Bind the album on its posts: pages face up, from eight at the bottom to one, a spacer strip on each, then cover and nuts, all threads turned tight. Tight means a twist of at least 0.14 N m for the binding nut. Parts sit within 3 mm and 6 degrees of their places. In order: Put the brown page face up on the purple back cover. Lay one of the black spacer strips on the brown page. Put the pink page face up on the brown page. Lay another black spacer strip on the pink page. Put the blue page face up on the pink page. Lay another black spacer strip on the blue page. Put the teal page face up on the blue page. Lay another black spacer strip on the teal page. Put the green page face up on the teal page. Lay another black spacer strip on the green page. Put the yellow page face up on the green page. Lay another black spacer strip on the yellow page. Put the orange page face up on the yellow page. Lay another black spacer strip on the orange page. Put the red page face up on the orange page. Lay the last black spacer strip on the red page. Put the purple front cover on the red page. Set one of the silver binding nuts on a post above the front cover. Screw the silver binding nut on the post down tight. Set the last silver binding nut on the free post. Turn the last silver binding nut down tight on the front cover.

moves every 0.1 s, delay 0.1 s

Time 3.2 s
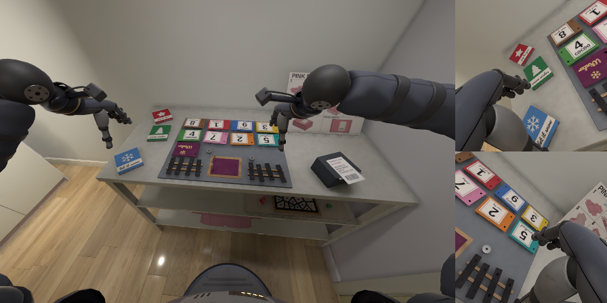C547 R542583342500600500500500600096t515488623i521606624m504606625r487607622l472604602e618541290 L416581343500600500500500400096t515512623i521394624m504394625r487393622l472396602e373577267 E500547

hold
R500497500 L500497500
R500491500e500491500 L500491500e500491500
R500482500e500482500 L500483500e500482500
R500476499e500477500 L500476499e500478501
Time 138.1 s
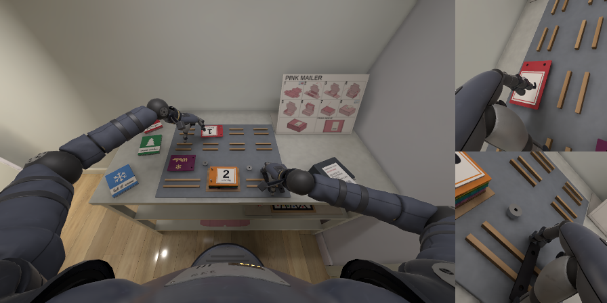C552 R546651323500600501482499598091t516494625i524601626m506600625r490540566l478539560e624595266 L462635377501600501430501429096t515509624i524397625m506398625r490460566l479461559e398584296 E500552

Ri500496500m500500499
Rt499500500i500496500m500501500
Rt499503500i500501500m500499500
Rt500508501i499499500m500496500r500500499l501500499
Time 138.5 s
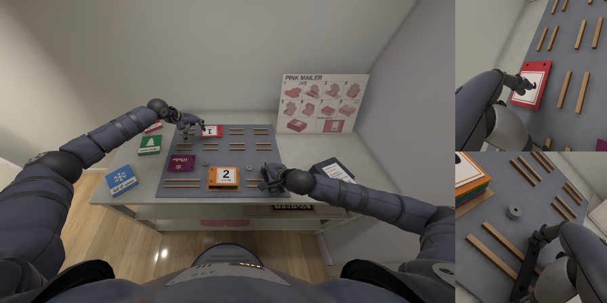C552 R546651323500600501482499598089t515495624i524597625m506599625r490540566l478539560e624595266 L462635377501600501430501429096t515509624i524397625m506398625r490460566l479461559e398584296 E500552

Rt501509501m500496500r500500497l501500497
Ri499496500m500496500
Ri500496501r500500497l501500497
Rm500496500r500500497l500500497
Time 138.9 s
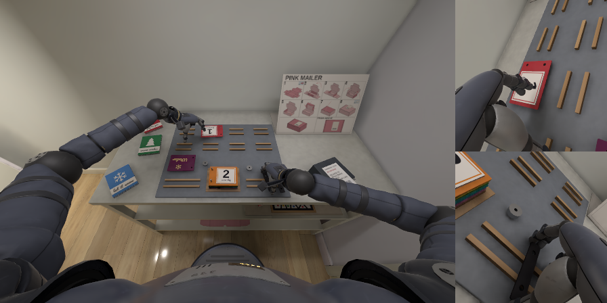C552 R546651323500600501482499598086t515497624i523598625m506598625r490540563l479539557e624595266 L462635377501600501430501429096t515509624i524397625m506398625r490460566l479461559e398584296 E500552

hold
hold
R499495500t500507501r500501498l500501499
R497489500
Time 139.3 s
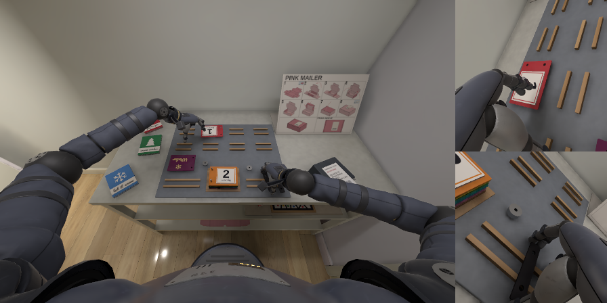C552 R546651323500600501482499598086t516497624i524598625m506598625r490540561l479539555e624595266 L462635377501600501430501429096t515509624i524397625m506398625r490460566l479461559e398584296 E500552

R488478501500501500500e494499513
R476470502500502500500e485504524
R463469502500503500500e471513533
R454474503500504500500e457519539
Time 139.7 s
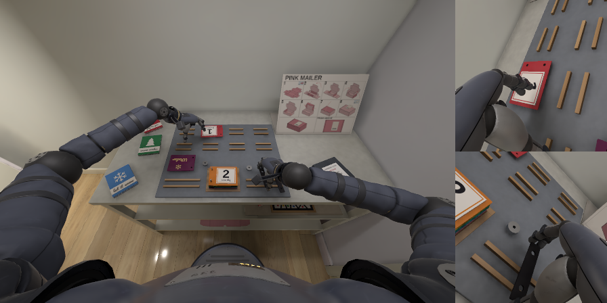C552 R539641324500600501484499599086t515497624i524598625m506598625r490541559l478540554e621595272 L462635377501600501430501429096t515509624i524397625m506398625r490460566l479461559e398584296 E500552

R448483503500505500500e448521540
R446493503500505499500e442521536
R445498503500505499500e440518530
R445499503500505500500e440514524
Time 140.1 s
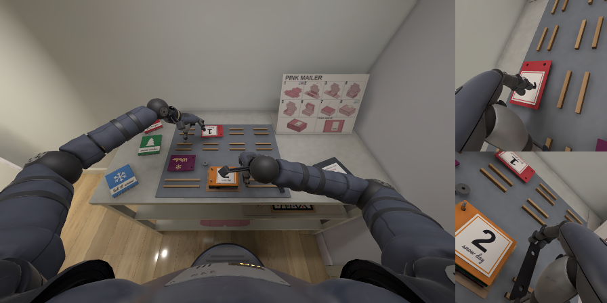C552 R516635325500600501491499600086t515497624i524598625m506598625r490541559l478540554e601603288 L462635377501600501430501429096t515509624i524397625m506398625r490460566l479461559e398584296 E500552

R446500503500505500500e441510520
R448500503500504500500
R457500502501503500500
R469500502501503500500
